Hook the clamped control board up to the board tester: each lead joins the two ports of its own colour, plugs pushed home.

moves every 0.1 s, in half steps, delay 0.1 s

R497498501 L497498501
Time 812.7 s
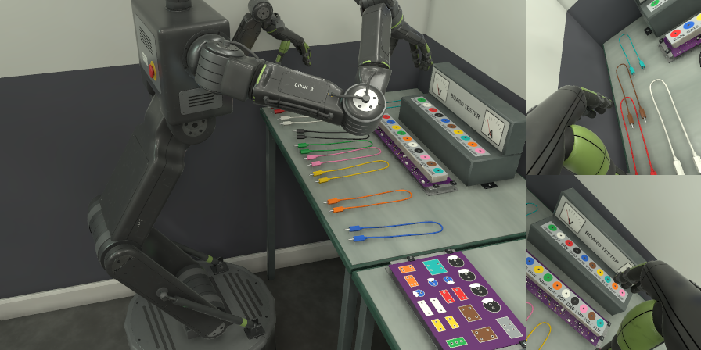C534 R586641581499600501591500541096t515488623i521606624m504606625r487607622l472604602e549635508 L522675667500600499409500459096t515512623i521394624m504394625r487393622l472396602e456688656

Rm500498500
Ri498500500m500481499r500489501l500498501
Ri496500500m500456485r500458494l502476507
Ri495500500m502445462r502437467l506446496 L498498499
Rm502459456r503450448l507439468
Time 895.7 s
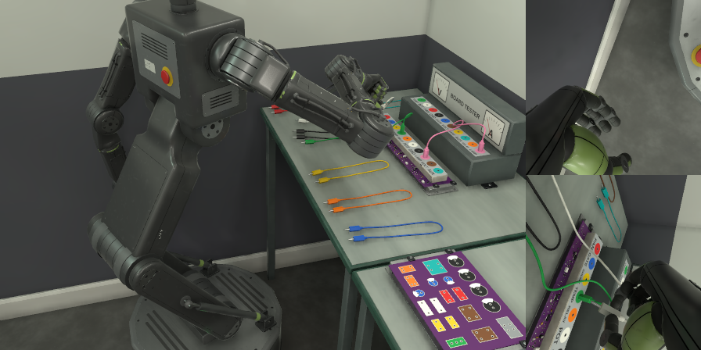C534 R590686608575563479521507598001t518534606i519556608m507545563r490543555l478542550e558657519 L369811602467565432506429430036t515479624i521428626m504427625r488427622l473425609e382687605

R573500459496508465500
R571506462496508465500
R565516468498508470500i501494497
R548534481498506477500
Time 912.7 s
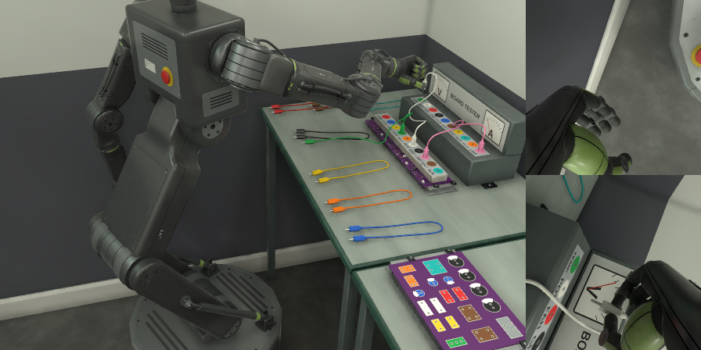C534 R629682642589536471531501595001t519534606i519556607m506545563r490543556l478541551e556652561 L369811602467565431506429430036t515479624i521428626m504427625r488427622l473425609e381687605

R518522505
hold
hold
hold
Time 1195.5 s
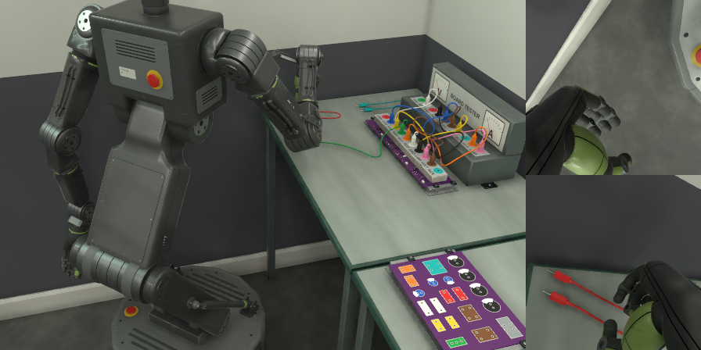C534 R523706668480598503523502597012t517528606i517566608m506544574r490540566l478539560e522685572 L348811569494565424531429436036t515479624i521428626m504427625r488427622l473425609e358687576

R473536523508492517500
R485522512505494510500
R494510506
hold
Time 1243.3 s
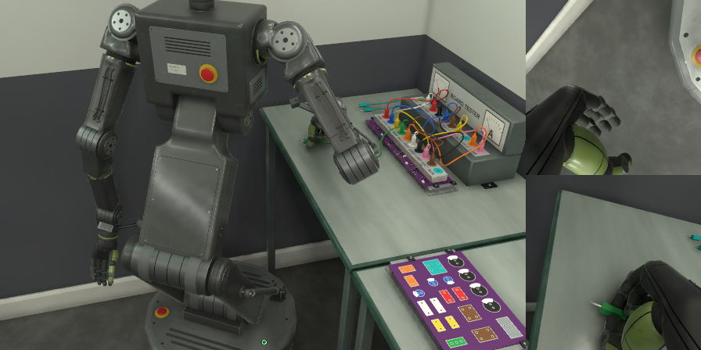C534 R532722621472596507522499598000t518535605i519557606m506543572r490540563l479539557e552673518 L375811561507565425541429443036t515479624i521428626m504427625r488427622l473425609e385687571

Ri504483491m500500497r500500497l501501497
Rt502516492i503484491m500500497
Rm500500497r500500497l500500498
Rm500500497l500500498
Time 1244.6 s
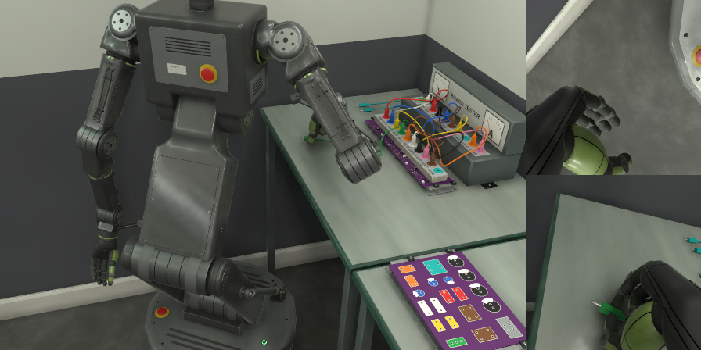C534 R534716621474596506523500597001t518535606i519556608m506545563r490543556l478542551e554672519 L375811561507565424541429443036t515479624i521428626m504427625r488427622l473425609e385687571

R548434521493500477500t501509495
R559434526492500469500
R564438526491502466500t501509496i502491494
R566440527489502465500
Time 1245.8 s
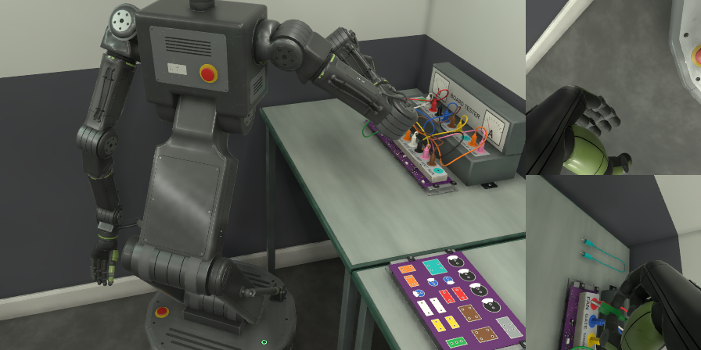C534 R579680636547587485527502596001t518535606i519556608m506545563r490543556l478542551e581662555 L375811561507565424541429443036t515479624i521428626m504427625r488427622l473425609e385687571

R581490530489500465500
R582496531489500465500
R584498532490500463500
R582500531490502463500
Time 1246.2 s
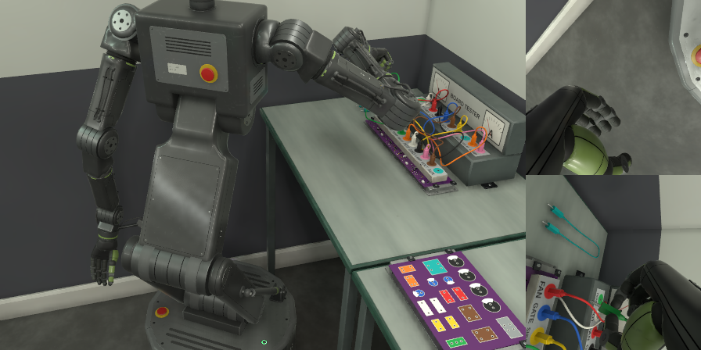C534 R597678642568570478528502596001t518535606i519556608m506545563r490543556l478542551e583659559 L375811561507565424541429443036t515479624i521428626m504427625r488427622l473425609e385687571

R584502532490502463500
R582502531492500464500
R582504531492500464500
R575514527492500469500
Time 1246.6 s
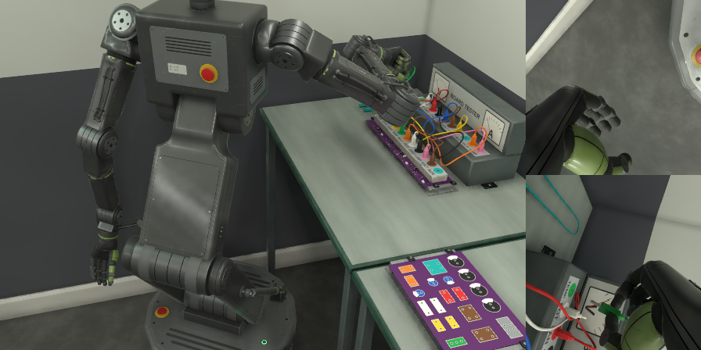C534 R617678648584548473530501595001t518535606i519556608m506545563r490543556l478542551e583660564 L376811561507565424541429443036t515479624i521428626m504427625r488427622l473425609e385687571

R563528521493500477500
R549534517496498483500
R533534511498498489500
R517522506
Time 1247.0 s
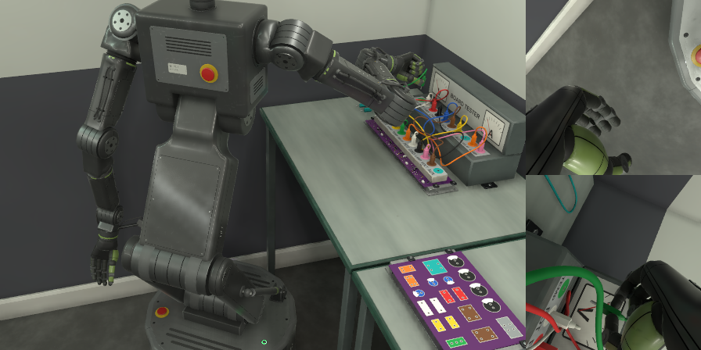C534 R628684651589535471531501595001t518535606i519556608m506545563r490543556l478542551e582662567 L376811561507565424541429443036t515479624i521428626m504427625r488427622l473425609e385687571

R505510503
hold
hold
hold
Rt500510495i502489494
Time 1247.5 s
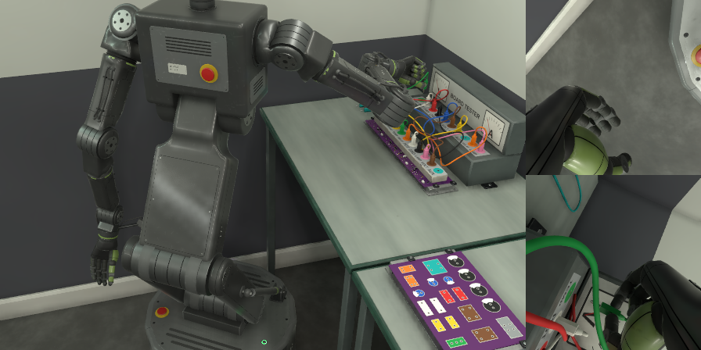C534 R629685652589534471530500595001t518535606i519556608m506545563r490543556l478542551e581662567 L376811561507565424541429443036t515479624i521428626m504427625r488427622l473425609e385687571

R499500502t501512494i503488493
R499504502498500499500t502518490i504483489
R498508503495500497500i504482488
R496510502494500494500t502519489
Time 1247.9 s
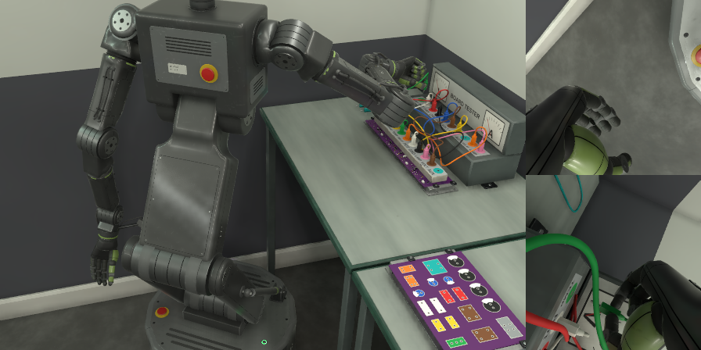C534 R629686652590533471530502595000t518535606i518556608m506545563r490543556l478542551e581663567 L376811561507565424541429443036t515479624i521428626m504427625r488427622l473425609e385687571

R496510502496500495500t501515492i503484490
R496510502495500497500t500511495i502488493m500501499r500501499l500501499
R498510503495500497500t500509496i502490494
R498510503495500497500
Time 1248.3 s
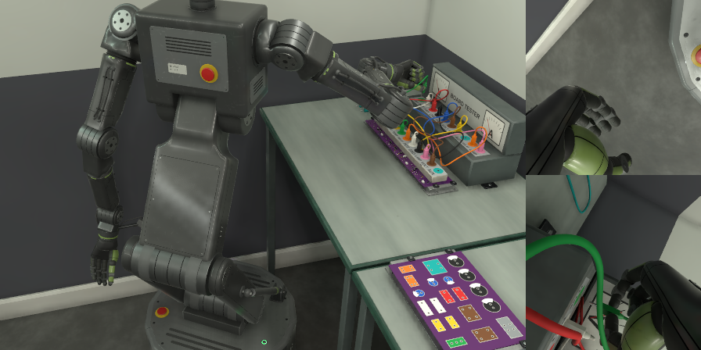C534 R629689652591529470530504595001t517534607i523556609m506546562r490544555l478542550e580664568 L376811561507565424541429443036t515479624i521428626m504427625r488427622l473425609e385687571

R497510501495500497500
R497510501
R499510502
R499508502
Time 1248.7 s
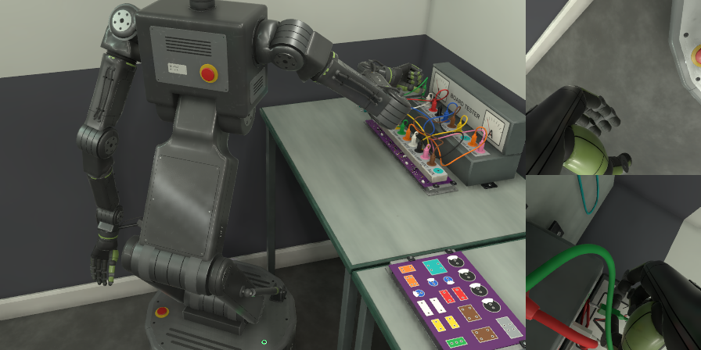C534 R629691652591527469531505595001t517535607i520556609m506546562r490544555l478543550e579665569 L376811561507565424541429443036t515479624i521428626m504427625r488427622l473425609e385687571

R499506502
R499506502
R499506502
R497508501500500500500t502512494i501488493m500499501r500499501l500499501
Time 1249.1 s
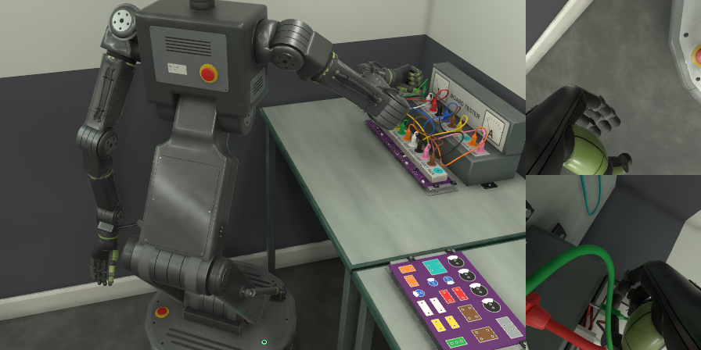C534 R629692652591527469531505595001t517535607i520556609m506546562r490544555l478543550e579665569 L375811561507565424541429443036t515479624i521428626m504427625r488427622l473425609e385687571

R497508501t502514492i501486491
R500508500t503516491i503485490
R500508500t504518490i504483488
Rt504519489i504481487l501500500
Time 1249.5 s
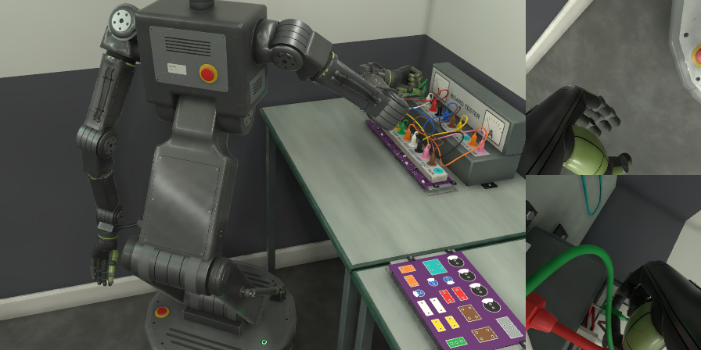C534 R628692652591527469531505595001t515535606i518556609m506545563r490543556l478542551e579666569 L375811561507565424541429443036t515479624i521428626m504427625r488427622l473425609e385687571

R499508502t505520488i505480486
hold
R501500503
hold
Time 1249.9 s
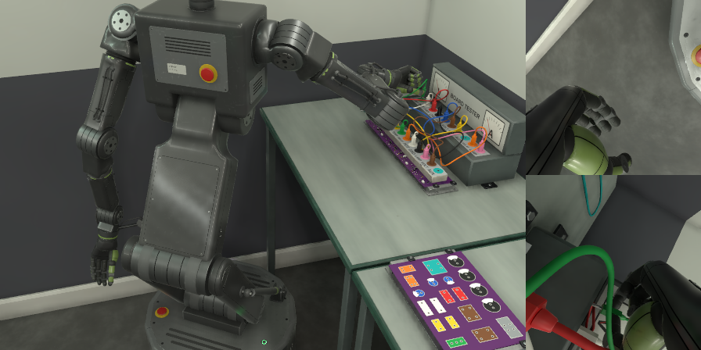C534 R628692652591527469531505595000t515535606i518556609m506545563r490543556l478542551e579666569 L375811561507565425541429443036t515479624i521428626m504427625r488427622l473425609e385687571

hold
R500500500
hold
hold
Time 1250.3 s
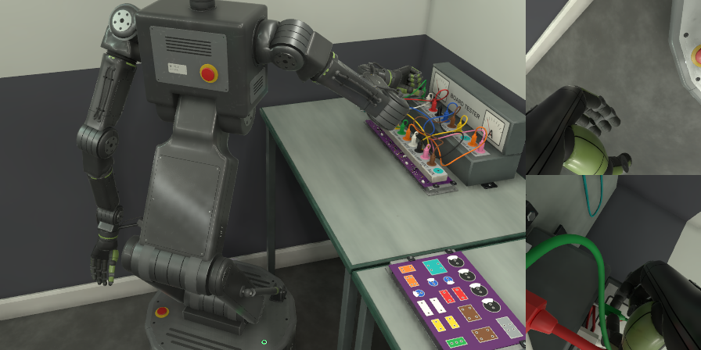C534 R628693652591527469531505595000t517535606i518556610m506545563r490543556l478542551e579666569 L376811561507565424541429443036t515479624i521428626m504427625r488427622l473425609e385687571

Rt503519489i505481486
R499500502502500501500t503516491i504483488
R499504502506500506500t502513494i503486491
R499510502508500510500t502513493
R497514501507500507500t503516492i504484489
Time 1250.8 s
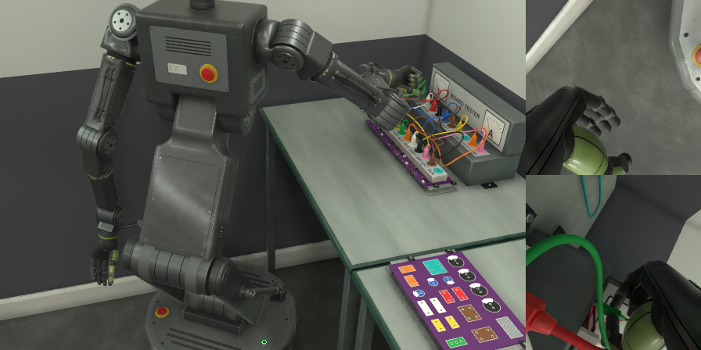C534 R628693652590530470531503595000t517535606i518556610m506545563r490543556l478542551e579666568 L375811561507565424541429443036t515479624i521428626m504427625r488427622l473425609e385687571

R497518501507500504500t503518489i504481486
R497520501t504521487i505479484
R497522498502500501500t505523485i506477481
R497526498502498501500t505525483i506475479
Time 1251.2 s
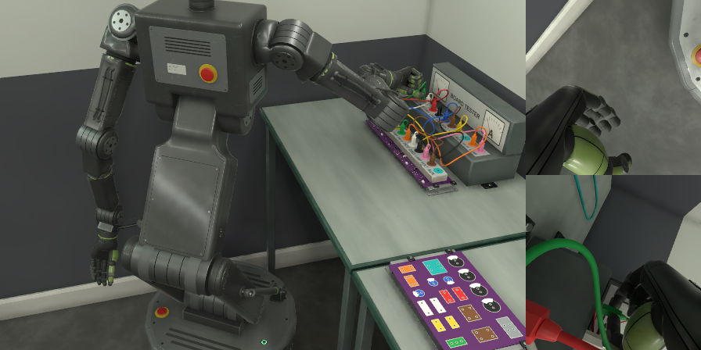C534 R628695652590534471531499595000t516536606i518557610m506545563r490543556l478542551e578666568 L375811561507565425541429443036t515479624i521428626m504427625r488427622l473425609e385687571

R497528498502498501500t506526482i507474478
R496528495502500501500
R496526495
R496526495
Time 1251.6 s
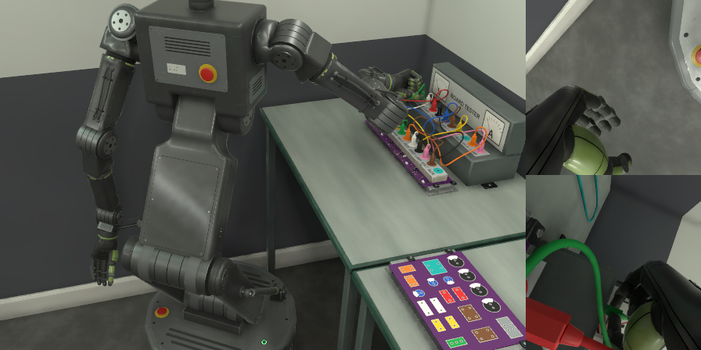C534 R628696651590533473530496595000t515537606i518558610m506545563r490543556l478542551e578667567 L375811561507565425541429443036t515479624i521428626m504427625r488427622l473425609e385687571

hold
R498526496
hold
R498524496
R498518499493500503500
R502510501
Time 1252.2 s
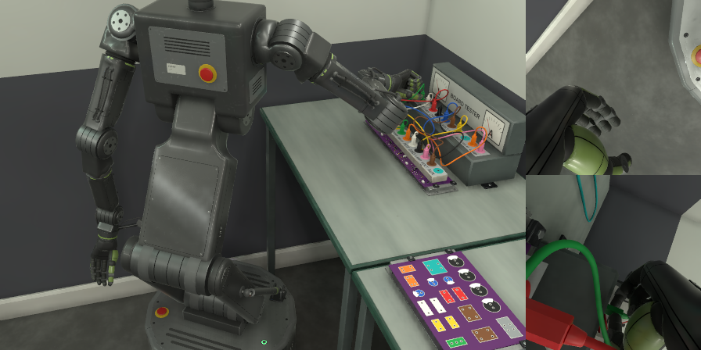C534 R628696651590534473530496595000t515537606i518558610m506545563r490543556l478542551e578667567 L375811561507565424541429443036t515479624i521428626m504427625r488427622l473425609e385687571

R502504501493500503500
R503498502
R505494503496500502500
R505490503496500502500
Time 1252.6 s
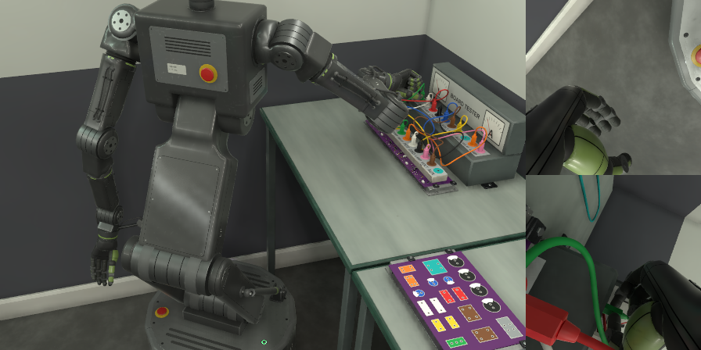C534 R628696652590534472530500595000t516537606i518558610m506545563r490543556l478542551e578667567 L375811561507565424541429443036t515479624i521428626m504427625r488427622l473425609e385687571

hold
hold
R499498502500500500500
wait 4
Rt504522485i506476481m500500501l500500501
Rt502510494i503489490m500499505r500498503l500500503
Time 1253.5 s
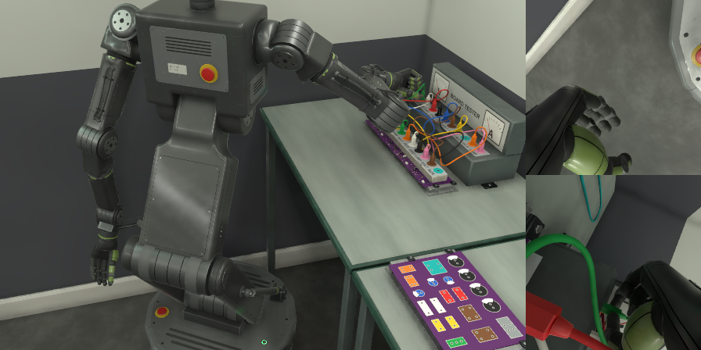C534 R628696652589534471530501595000t517537606i518557610m506545563r490543556l478542551e579666567 L375811561507565424541429443036t515479624i521428626m504427625r488427622l473425609e385687571

Rt501496500i500504496m500498508r500499505l501498506
Rt500491501i499509498m500500506r500498508l501498507
Rt500490501i498509498m500500506
Ri498506500m500500504r500499505l500499503
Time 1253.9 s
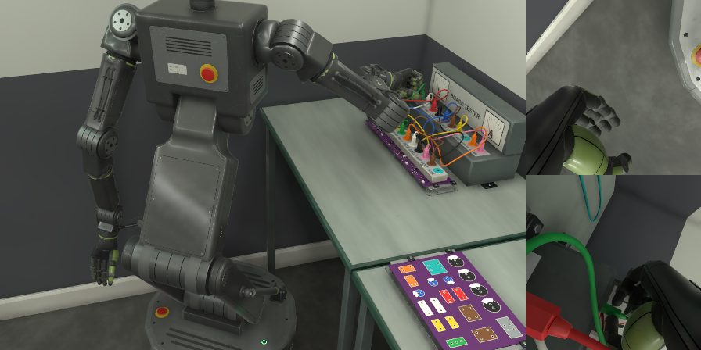C534 R628695652589534471530501595010t518529606i518565607m506544571r490540564l479540558e579666567 L376811561507565424541429443036t515479624i521428626m504427625r488427622l473425609e385687571

Rt500498500i499501500m500500503r500500502
hold
hold
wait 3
R496488502
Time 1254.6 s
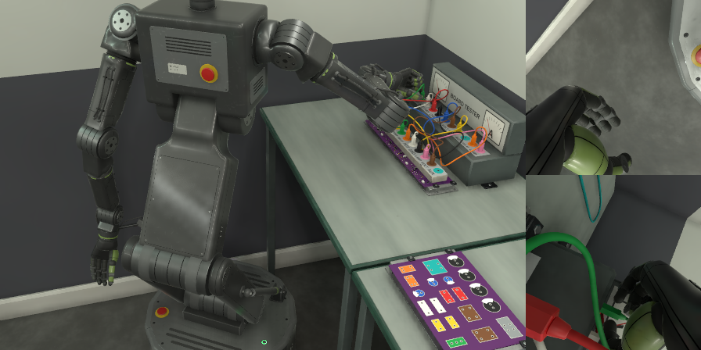C534 R628695652589534471530502595013t518527606i517566607m506543574r490540566l479539560e579666567 L376811561507565424541429443036t515479624i521428626m504427625r488427622l473425609e385687571

R491472506
R483454508
R472444511
R457446508501498510500
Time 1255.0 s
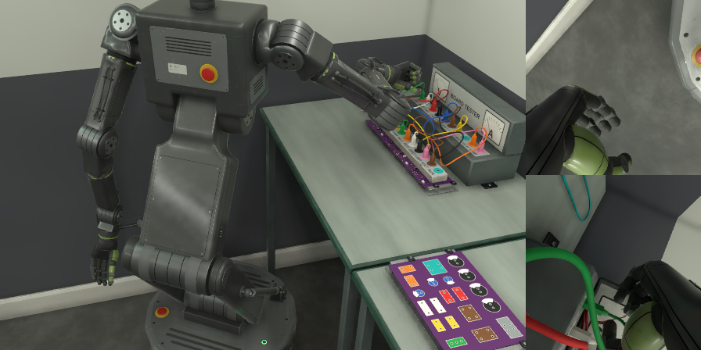C534 R625687653589534471530501595013t518527606i517566607m506543574r490540566l479539560e580665568 L376811561507565424541429443036t515479624i521428626m504427625r488427622l473425609e385687571

R437456505501494524500
R428470502501492532500
R426482501500490533500
R427488499501490536500
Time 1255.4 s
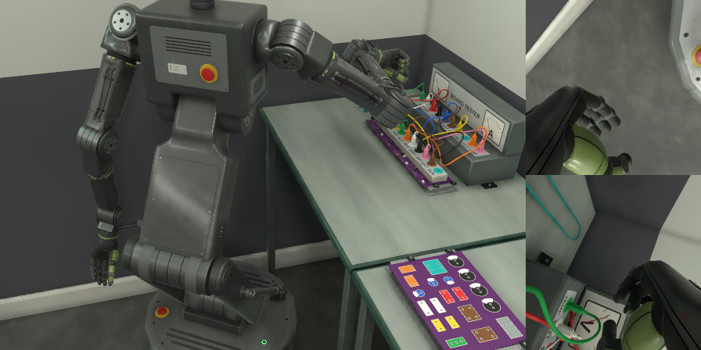C534 R610681654582552477523506597013t518527606i517566607m506543574r490540566l479539560e580664568 L375811561507565424541429443036t515479624i521428626m504427625r488427622l473425609e385687571

R430490498500490538500
R429490500501490539500e502496504
R429488500502490537500
R429488500501490536500
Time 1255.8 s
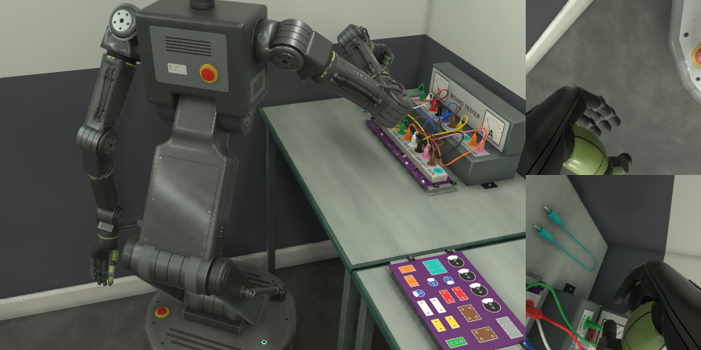C534 R594679653566573484513510599013t518527606i517566607m506543574r490540566l479539560e581663569 L375811561507565424541429443036t515479624i521428626m504427625r488427622l473425609e385687571

R432490499500490538500
R446496506500490538500
R467504519501490536500
R496516533502490537500
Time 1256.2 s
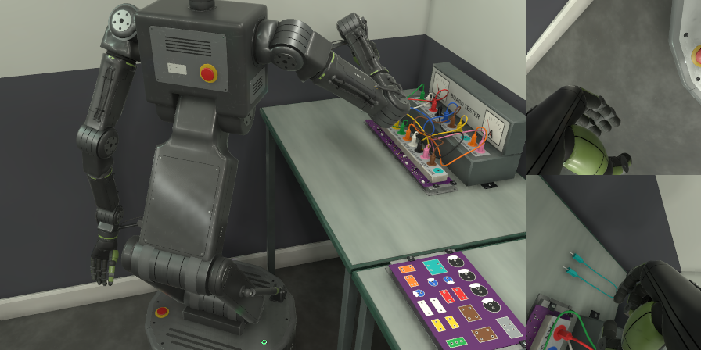C534 R581679655545589488502512599013t518527606i517566607m506543574r490540566l479539560e579665572 L375811561507565424541429443036t515479624i521428626m504427625r488427622l473425609e385687571

R522526547502490537500
R538534552501490536500
R539540551501490536500
R534550543502490537500
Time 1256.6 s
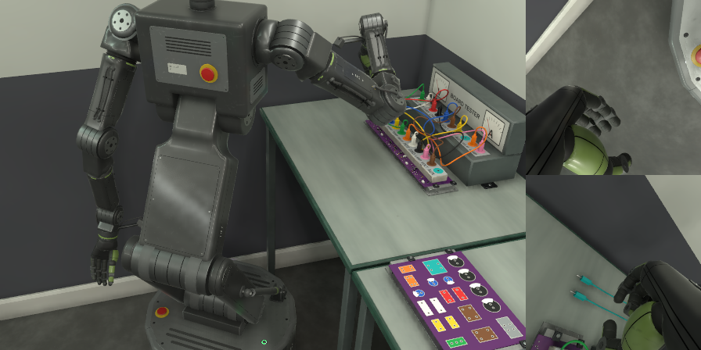C534 R586687665519598491491511599013t518527606i517566607m506543574r490540566l479539560e578666577 L376811561507565424541429443036t515479624i521428626m504427625r488427622l473425609e385687571

R528558534502490537500
R526566530501490536500
R526564530502490534500
R522562528501490532500
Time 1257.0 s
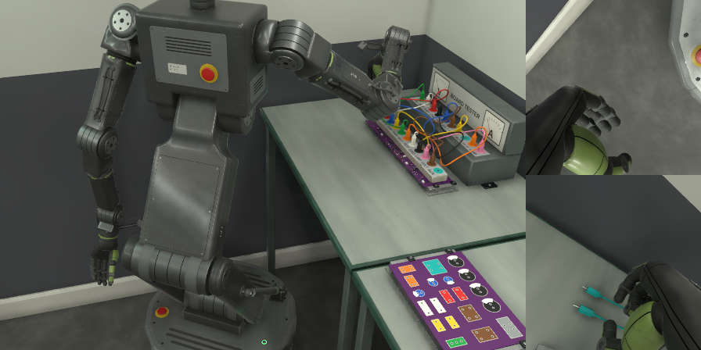C534 R591700672492599493480506598013t518527606i517566607m506543574r490540566l479539560e575666585 L376811561507565424541429443036t515479624i521428626m504427625r488427622l473425609e385687571

R518556523501492529500
R514546516501494524500
R508536510500496519500
R502522504501498510500
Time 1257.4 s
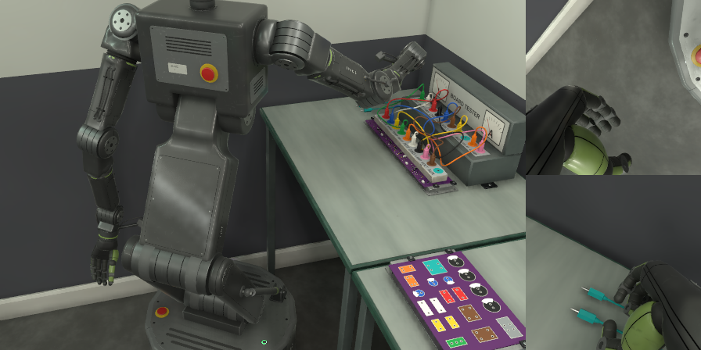C534 R594710677474596492475501597013t518527606i517566607m506543574r490540566l479539560e573662597 L376811561507565424541429443036t515479624i521428626m504427625r488427622l473425609e385687571

R500508500501498503500
hold
hold
hold
hold
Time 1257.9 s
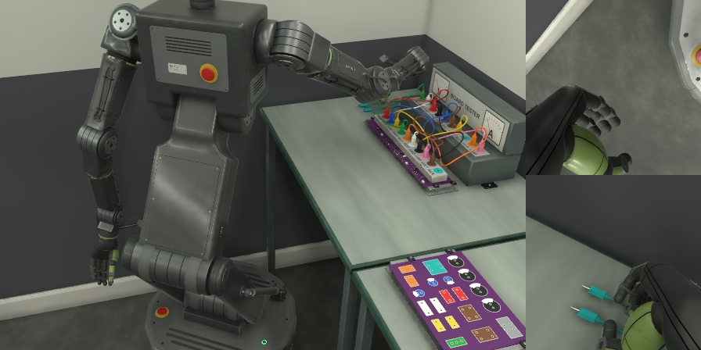C534 R594711677472596492474500597013t518527606i517566607m506543574r490540566l479539560e572661598 L376811561507565424541429443036t515479624i521428626m504427625r488427622l473425609e385687571

hold
R499498497
hold
hold
R496500500
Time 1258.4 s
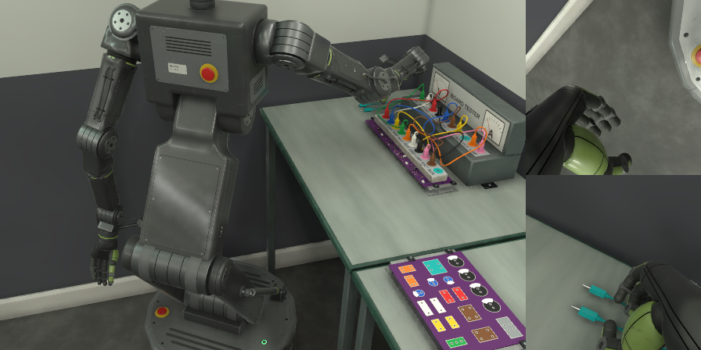C534 R594711676472596492474500597013t518527606i517566607m506543574r490540566l479539560e572662598 L376811561507565424541429443036t515479624i521428626m504427625r488427622l473425609e385687571

R484502495499502502500
R471508489499504502500
R474520488
R484532492
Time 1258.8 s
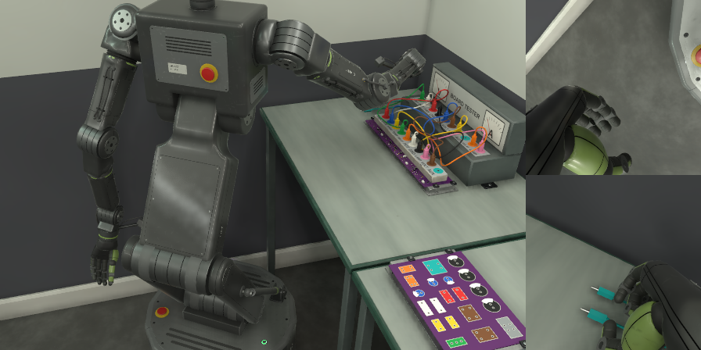C534 R590714674472596492476501597013t518527606i517566607m506543574r490540566l479539560e571666593 L376811561507565424541429443036t515479624i521428626m504427625r488427622l473425609e385687571

R493534496
R499530494
R502522494
R500516493
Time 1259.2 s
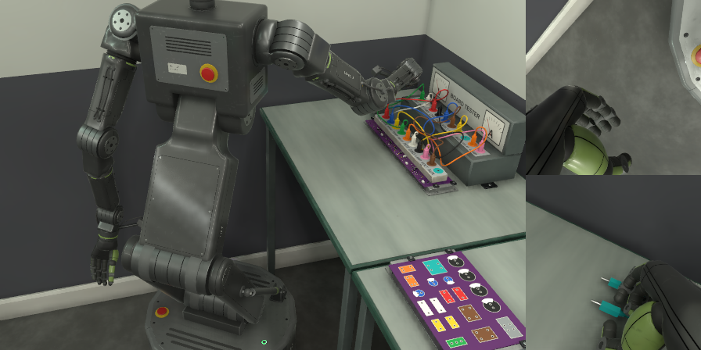C534 R589720673471596492476500597013t518527606i517566607m506543574r490540566l479539560e570668593 L376811561507565424541429443036t515479624i521428626m504427625r488427622l473425609e385687571

hold
R498502499
R498502499500500500500
hold
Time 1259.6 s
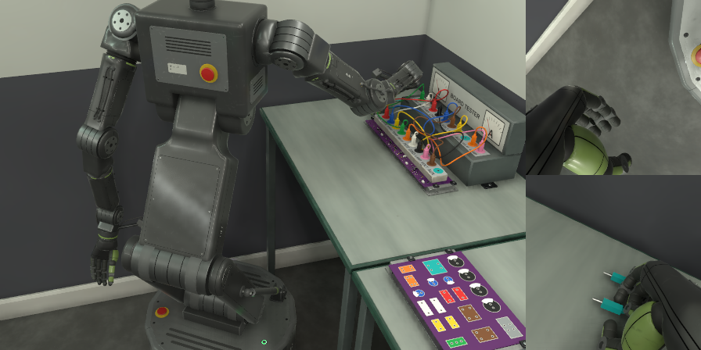C534 R589721673472596493476500597012t518528606i517566607m506543574r490540566l479539560e570668592 L375811561507565424541429443036t515479624i521428626m504427625r488427622l473425609e385687571

Rt500504500i501495500
R500504500
hold
R497506501t499503501i500496501
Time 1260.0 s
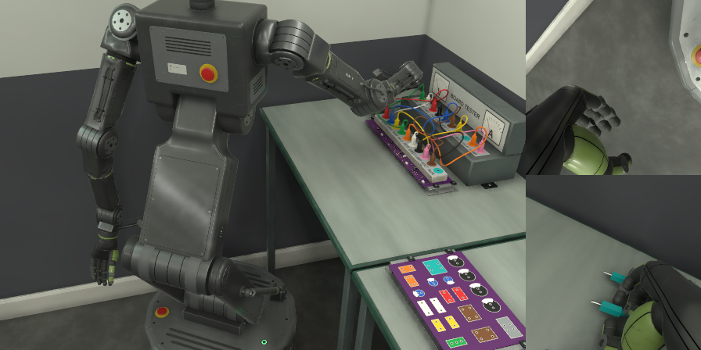C534 R589721673471596493476500597008t518530606i518562607m506543574r490540566l479539560e570668592 L375811561507565424541429443036t515479624i521428626m504427625r488427622l473425609e385687571

Ri500496501
Ri500495500
Rt500503500i501495500
Rt500500499i500499500
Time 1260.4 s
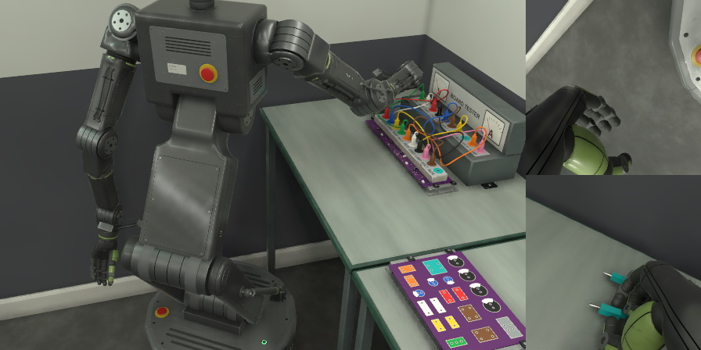C534 R589721673472596493476500597003t518532606i518558608m506543574r490540566l479539560e570668592 L375811561507565424541429443036t515479624i521428626m504427625r488427622l473425609e385687571

Rt501506497i501494497m500500499r500500499l500500499
Rt501513493i502488492m500500497r500500497l501500497
Rt502518490i503484489
R498506499t502517491i504485490m500500497r500500497l501501497
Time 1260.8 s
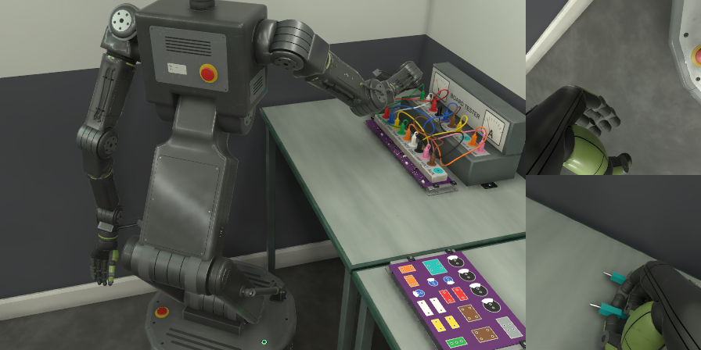C534 R589721673471596493476500597001t518534605i519557606m506544571r490540564l479539557e570668592 L375811561507565424541429443036t515479624i521428626m504427625r488427622l473425609e385687571

Rt502517491i503484491m500500497r500500497l501501497
Rm500500497r500500497
R500506500m500500497r500500497l500500498
hold
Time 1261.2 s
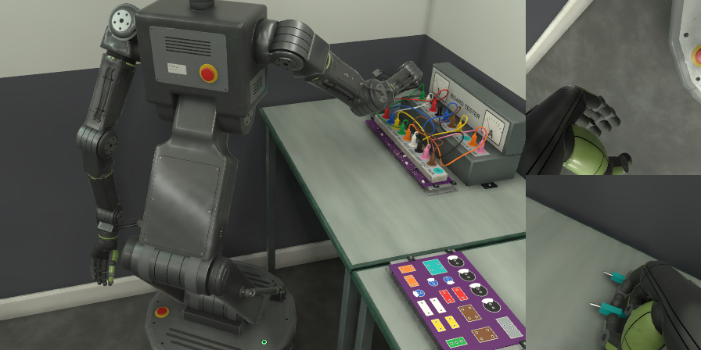C534 R589721673471596493476500597000t518535605i519557606m506544568r491540560l479540554e570668593 L375811561507565424541429443036t515479624i521428626m504427625r488427622l473425609e385687571

Rm500500497r500501497l500500498
R500498500500500500500t501515492i502485491m500500497
R500492500t501513493i502486493m500500497l500501498
R497482501498500499500t501512494i502488494m500501498r499501499
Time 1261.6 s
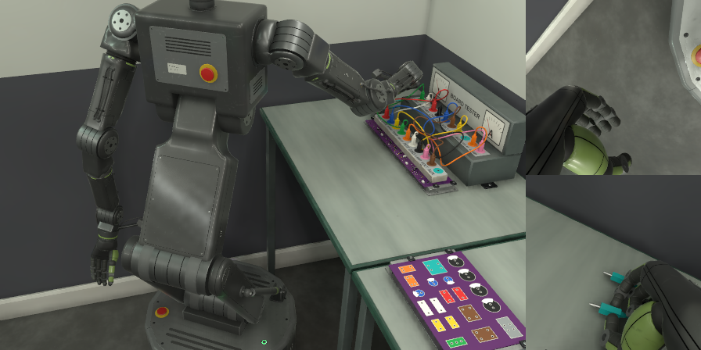C534 R589721673472596493476500597000t518535606i520557607m506544564r491541557l479540552e570668592 L376811561507565424541429443036t515479624i521428626m504427625r488427622l473425609e385687571

R489466498497504493500t501508496i501491496m500501498r499501499
R479454492497508486500t500503499i501496498r499501499l500501499
R466448486497510479500t500504498i501495497m500501499r500501499
R454450483496512473500i500494497r500501499
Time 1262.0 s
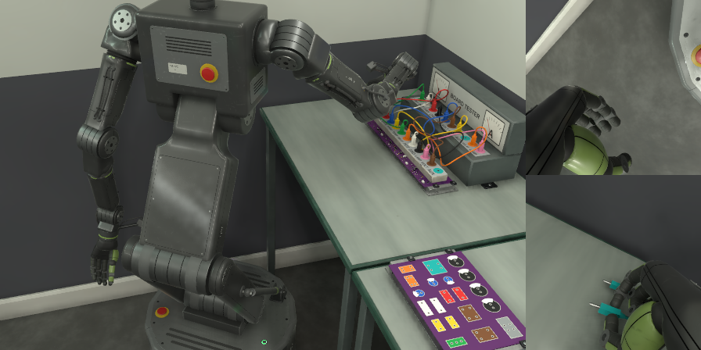C534 R587714671478597492480503598001t518534606i519557608m506545562r490542556l478541551e571670587 L376811561507565424541429443036t515479624i521428626m504427625r488427622l473425609e385687571

R440460479493514470500t500506497i501493496r500501499
R429472474493514470500t500507496
R423478472494514468500t501508496i502492495
R424480471494516468500t501509496i502491495
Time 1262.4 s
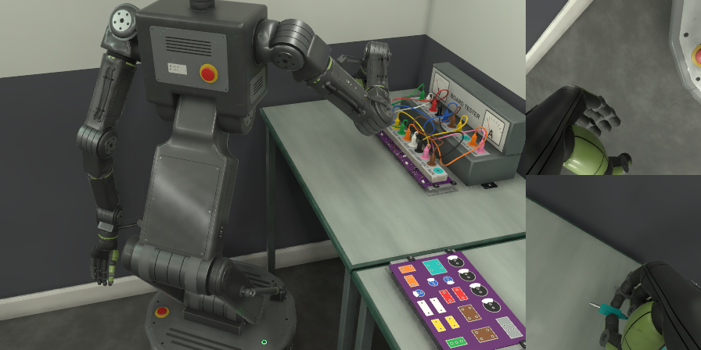C534 R572706665503599488493512599002t518535606i519557608m506545562r490543556l478542551e571675574 L375811561507565424541429443036t515479624i521428626m504427625r488427622l473425609e385687571

R423480472493516470500
R425482473493514470500t500510495i501489494
R432484476494514472500
R444486481493512477500
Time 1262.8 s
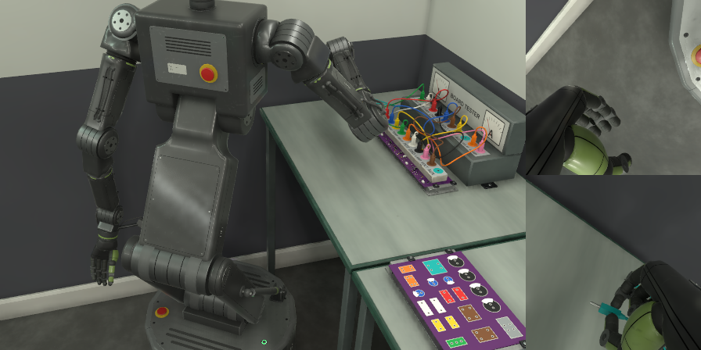C534 R557703658523596483508516598001t518535606i518557608m506545562r490543556l478542551e567678575 L375811561507565424541429443036t515479624i521428626m504427625r488427622l473425609e385687571

R456488484496510481500
R467492489497506486500
R483496494497504493500
Rt501508496i502491495
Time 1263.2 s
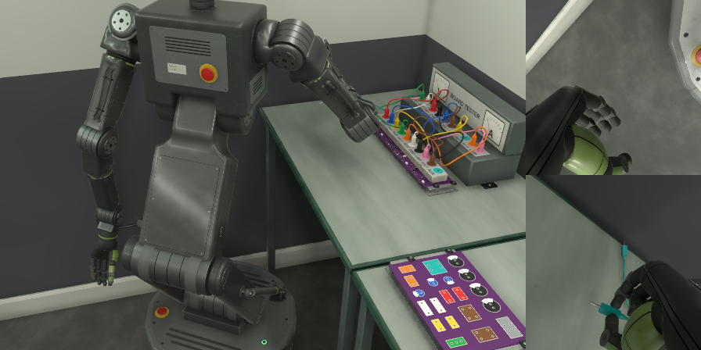C534 R550701655533592479515517597001t518535606i518557608m506545562r490543556l478542551e563680579 L375811561507565424541429443036t515479624i521428626m504427625r488427622l473425609e385687571

Rt500505498i501494497
Rt500504498i501495497
hold
Rm500500501
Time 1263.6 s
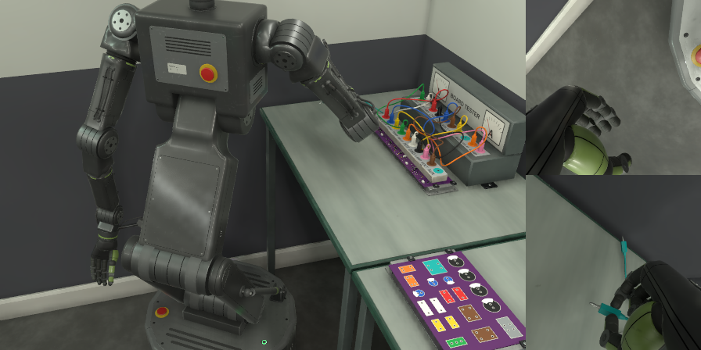C534 R550701655532592479515517597002t518534606i518557608m506545562r490543556l478542551e563680579 L375811561507565424541429443036t515479624i521428626m504427625r488427622l473425609e385687571

R501500503
R501502503
hold
hold
hold
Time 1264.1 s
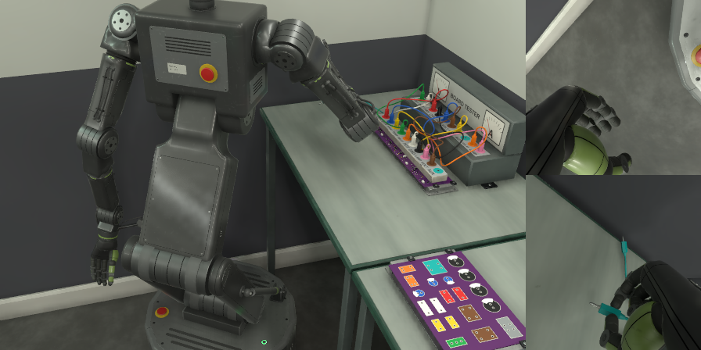C534 R550701655532592479515517597002t518534606i518557608m506545563r490543556l478542551e563680579 L375811561507565424541429443036t515479624i521428626m504427625r488427622l473425609e385687571

B499500497
B496501489
B492502476
B489502463
B485503452
